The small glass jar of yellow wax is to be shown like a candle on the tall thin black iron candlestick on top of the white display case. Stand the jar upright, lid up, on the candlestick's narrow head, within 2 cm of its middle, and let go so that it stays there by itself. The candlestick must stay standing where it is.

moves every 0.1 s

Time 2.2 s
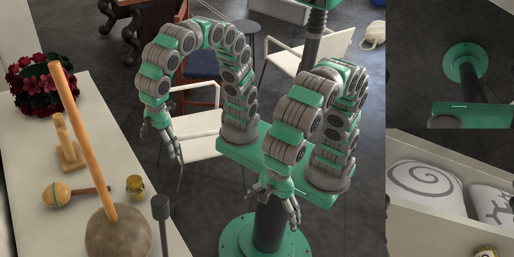C540 R469707477500600500577500436126t500425646i512574647m488574647e508631525 L551707408500600500423500564126t500575645i512426647m488426647e591631456

Lt500499500i500501500m500501500
R501498502 L497498501499500501500t500494500i500506500m500506500
R502496507 L494496502497501503500t500488500i500512500m500512500
R503495512 L488493505495502506500t500489500i500511500m500511500
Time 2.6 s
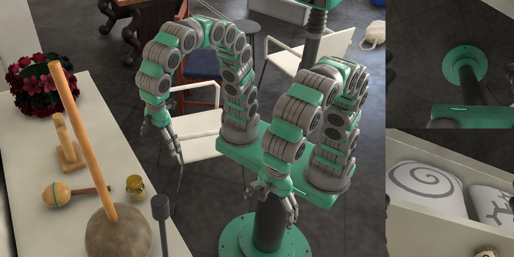C540 R469706478500600500577500436126t500425646i512574647m488574647e509630527 L550707409498600498423500564118t500569646i512433647m488433647e591630458

R504494517 L481490508493503510500t500497501i500502501m500502501
R505494519 L474489512491504512500t500487502i500510502m500510502
R505496518 L468489514490505513500t500500499i500503499m500503499
R504499515 L464489516489505514500t500501499i500501499m500501499
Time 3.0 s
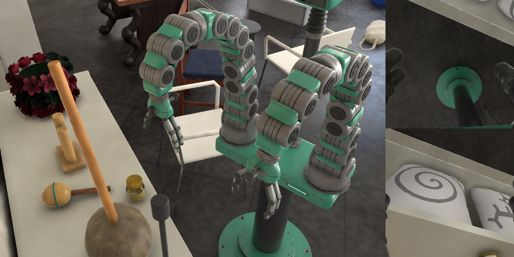C540 R471704487500600500577500436126t500425646i512574647m488574647e512628534 L536701414479597485429495570100t500559647i512442648m488442648e595628468

R503500511 L462490518489504514500t500500499i500500499m500500499
R501499506 L460494520489504514500t500483501i500512501m500512501
L458494520489505515500t500497500i500502500m500502500
L458496521489505515500t500505499i500496499m500496499
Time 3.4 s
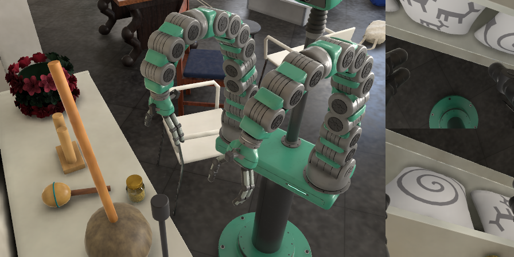C540 R472704489500600500577500436126t500425646i512574647m488574647e513627536 L517698422458586471435493575090t500554647i512446648m488446648e595627480

L457497521489505515500
L457500520489505515500
L457500520489505515500
L458502519489505515500
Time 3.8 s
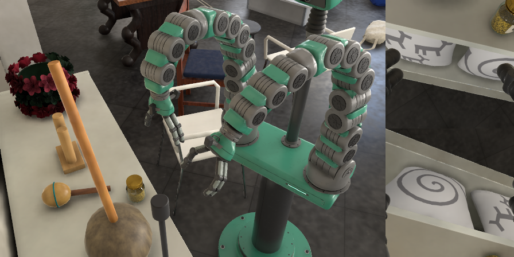C540 R472704489500600500577500436126t500425646i512574647m488574647e513627536 L498697430439570462442493581103t500561646i512441646m488441646e592631490

L460504518489505515500
L462505517489505515500
L464506515489505515500
L466507512489505515500
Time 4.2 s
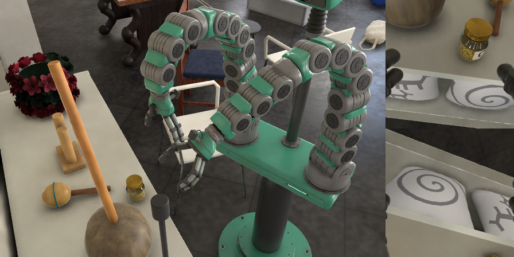C540 R472704489500600500577500436126t500425646i512574647m488574647e513627536 L481698437424549457449495586103t500561646i512440646m488440646e585637495

L470510510489505515500
L475510507490504514500
L481510505491504512500e483519495
L487508503492503510500e486516495
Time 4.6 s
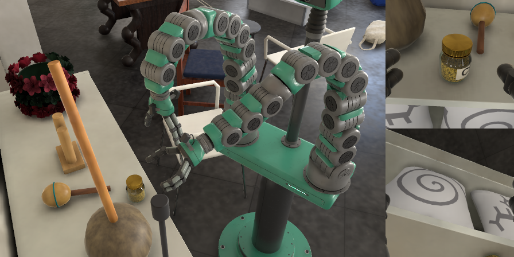C540 R472704489500600500577500436126t500425646i512574647m488574647e513627536 L472701439415530457454498589103t500561646i512440646m488440646e578645493

L492505501495502507500e491512495
L496504500497501504500
hold
hold
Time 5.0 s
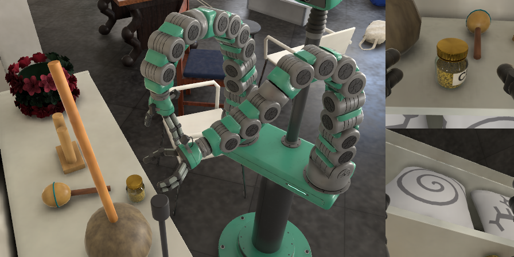C540 R472704489500600500577500436126t500425646i512574647m488574647e513627536 L469702440412522457456500590103t500561646i512440646m488440646e575648492

L500501499t500499500i500501500m500501500
L496505498500500501500t500493500i500507500m500507500
L490509496499500503500t500487500i500512500m500512500
L485514494498501504500t500489500i500513500m500513500
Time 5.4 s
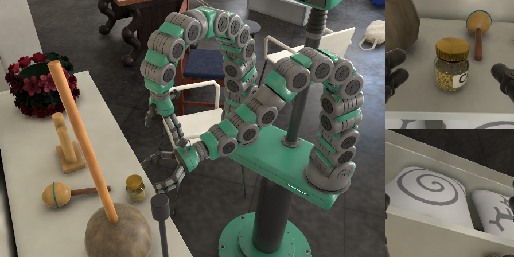C540 R472704489500600500577500436126t500425646i512574647m488574647e513627536 L466705438412519457456500590085t500552646i512449646m488449646e572650490

L481517493498501505500i500511500m500511500
L481516492497500505500t500497500i500506500m500506500
L482517492497500505500t500496500
L485514493498500505500t500502500i500504500m500504500
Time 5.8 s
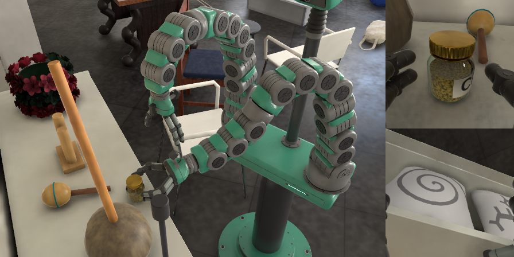C540 R472704489500600500577500436126t500425646i512574647m488574647e513627536 L458712435410511457457500590073t500547646i512457646m488457646e562658485

L489511494499500504500t500491499i500511499m500511499
L491508496499500503500t500498500i500500501m500500501
L494505498499500502500t500492499i500503500m500503500
L497502499t500501500i500495500m500495500
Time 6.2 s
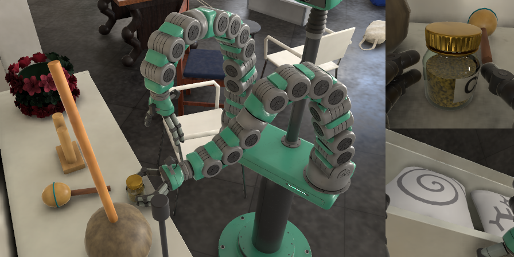C540 R472704489500600500577500436126t500425646i512574647m488574647e513627536 L454715433410507457457500590063t500541645i512461647m488461647e556663482

hold
Li500496500
hold
Lt500497500i500503500m500503500
Lt500491500i500509500m500509500
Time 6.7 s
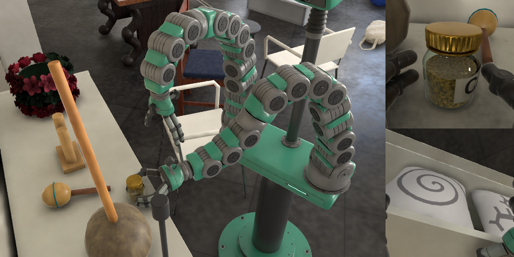C540 R472704489500600500577500436126t500425646i512574647m488574647e513627536 L454715433410507457457500590065t500542645i512459646m488459646e556664482

Lt500488500i500512500m500512500
Lt500489500i500511500m500511500
Lt500495499i500503500m500503500
Lt500489497i500508498m500508498
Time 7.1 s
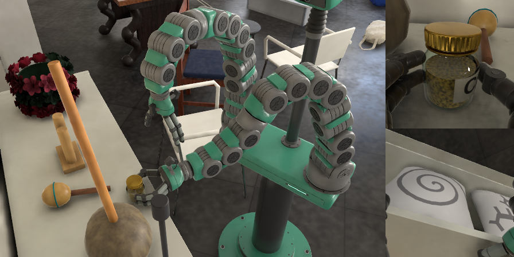C540 R472704489500600500577500436126t500425646i512574647m488574647e513627536 L454715433410507457457500590050t500534646i512467647m488467647e556664482

Lt500480495i500514497m500514497
Lt500480494i500515496m500515496
Lt500477494i500518496m500518496
hold
L501498500
L501492499
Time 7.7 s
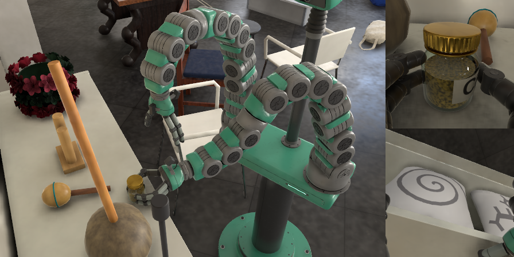C540 R472704489500600500577500436126t500425646i512574647m488574647e513627536 L455714433410507457457500590047t500532645i512468646m488468646e556663482

L501485498500499500500
L501475496e508487508
L503466494500498500500e511482508
L505458490e516479505
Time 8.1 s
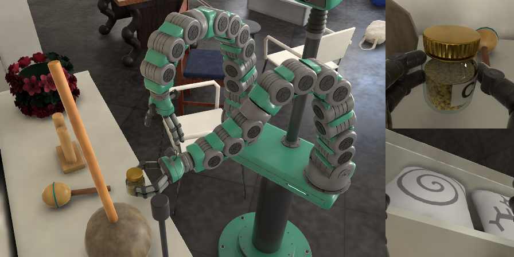C540 R472704489500600500577500436126t500425646i512574647m488574647e513627536 L456702431411507455455499589047t500532645i512468646m488468646e560658484

L506455488500497500500e518477504
L509453485e519477501
L510453484500497500500e519478500
L510453481499497500500e518479498
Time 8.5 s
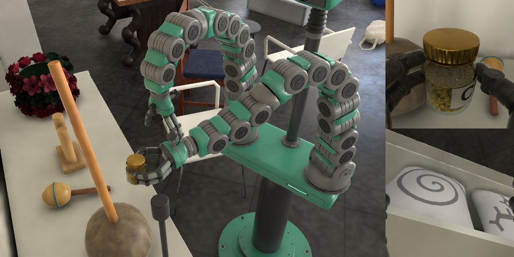C540 R472704489500600500577500436126t500425646i512574647m488574647e513627536 L459684425413507452451500587047t500532645i512468646m488468646e568648485

L511455480500497500500e517481496
L512456478500497500500e516482494
L513455477e515483492
L514457476500498500500e515485490
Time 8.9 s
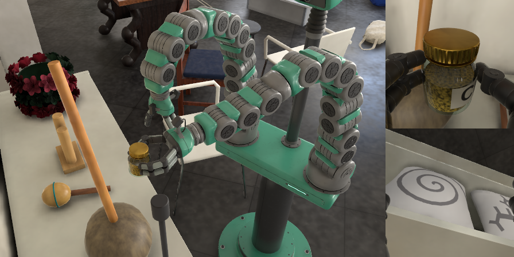C540 R472704489500600500577500436126t500425646i512574647m488574647e513627536 L465662414415507448448500585047t500532645i512468646m488468646e575640482

L514457475500497500500
L514459473500497500500
L514459472499497501500
L514461471499497501500
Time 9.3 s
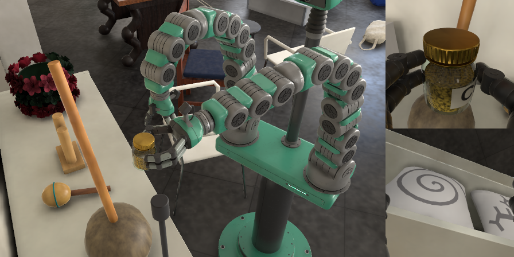C540 R472704489500600500577500436126t500425646i512574647m488574647e513627536 L470646403417507445445500583047t500532645i512468646m488468646e581634476

L514461470500497501500
L514464468500497500500
L514464467499497500500
L514468465499497500500
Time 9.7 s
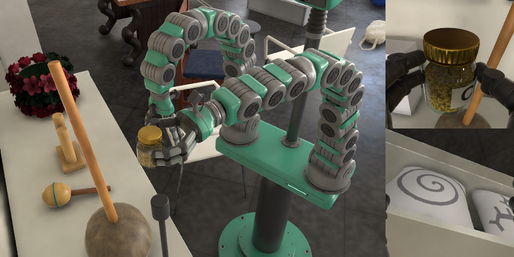C540 R472704489500600500577500436126t500425646i512574647m488574647e513627536 L477628387420508441441501581047t500532645i512468646m488468646e583631468

L514469463500497501500
L514469461500496501500
L511474460499496501500
L509479460499496501500
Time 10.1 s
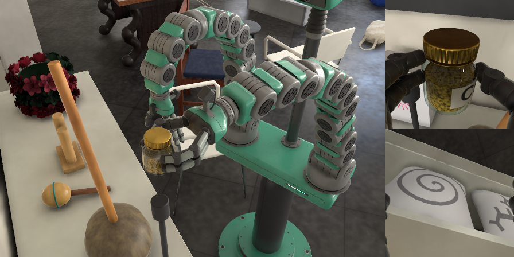C540 R472704489500600500577500436126t500425646i512574647m488574647e513627536 L483615370423508437437500578047t500532645i512468646m488468646e581631456

L508486461499496501500
L505491466499497501500
L503497472499497501500
L501499480
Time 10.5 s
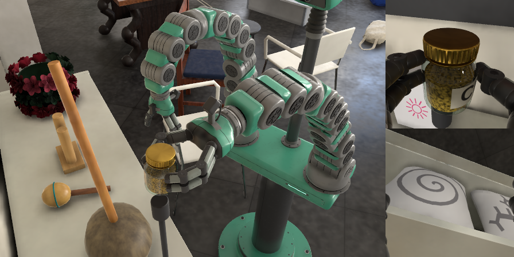C540 R472704489500600500577500436126t500425646i512574647m488574647e513627536 L485612355426507434434500575047t500532645i512468646m488468646e575638443

L500500487499498501500
L500501494
L500499499
hold
